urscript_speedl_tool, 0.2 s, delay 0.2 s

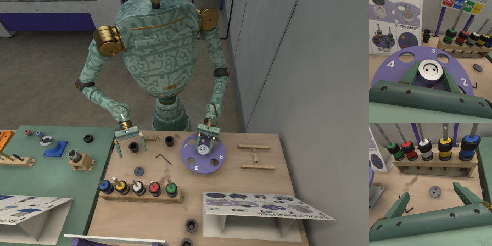R -282 850 449, 26 57 -78, -95 1 -31, 110. L 66 848 457, -29 41 -86, -95 0 32, 54. Base. Camera 971, -2 81 59, 100 3 0

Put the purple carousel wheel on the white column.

speedl(in_tool([0.000, 0.000, 0.000, 0.00, 0.00, 0.00]), a=5) # right
rq_move(0) # right
speedl(in_tool([0.000, 0.000, 0.000, 0.00, 0.00, 0.00]), a=5) # left
rq_move(81) # left
set_base([0.000, 0.000, 0.00])
